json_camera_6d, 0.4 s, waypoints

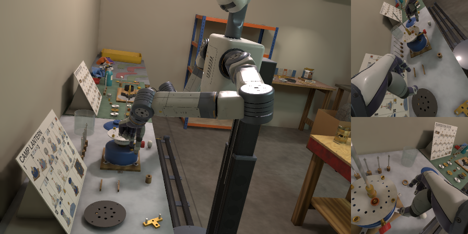R -192 23 1498, -37 93 8, -72 -34 60, 44, tips 15 5 125, 15 84 126, 6 43 74, -10 40 66, -21 39 59. L -146 104 1076, -15 93 33, 39 36 -85, 28, tips 15 -17 124, 15 -76 125, 6 -43 74, -10 -40 66, -22 -39 59. Base. Camera 1538, 15 -93 -33
{"right": {"position": [-0.192, 0.023, 1.498], "rotation": [-0.582, -0.164, -0.796, -0.724, -0.341, 0.600], "gripper": 0.044, "thumb": [0.015, 0.005, 0.125], "index": [0.015, 0.084, 0.126], "middle": [0.006, 0.043, 0.074], "ring": [-0.010, 0.040, 0.066], "little": [-0.021, 0.039, 0.059]}, "left": {"position": [-0.146, 0.104, 1.076], "rotation": [0.910, -0.002, 0.415, 0.387, 0.362, -0.848], "gripper": 0.028, "thumb": [0.015, -0.017, 0.124], "index": [0.015, -0.076, 0.125], "middle": [0.006, -0.043, 0.074], "ring": [-0.010, -0.040, 0.066], "little": [-0.022, -0.039, 0.059]}, "base": [0.000, 0.000, 0.000]}

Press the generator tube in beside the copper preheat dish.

{"right": {"position": [-0.229, 0.023, 1.613], "rotation": [-0.560, -0.273, -0.782, -0.705, -0.340, 0.623], "gripper": 0.020, "thumb": [0.015, 0.021, 0.125], "index": [0.015, 0.068, 0.126], "middle": [0.006, 0.043, 0.074], "ring": [-0.010, 0.040, 0.065], "little": [-0.021, 0.039, 0.059]}, "left": {"position": [-0.146, 0.104, 1.076], "rotation": [0.910, -0.002, 0.415, 0.387, 0.361, -0.848], "gripper": 0.028, "thumb": [0.015, -0.017, 0.124], "index": [0.015, -0.076, 0.125], "middle": [0.006, -0.044, 0.074], "ring": [-0.010, -0.040, 0.066], "little": [-0.021, -0.039, 0.059]}, "base": [0.000, 0.000, 0.000]}
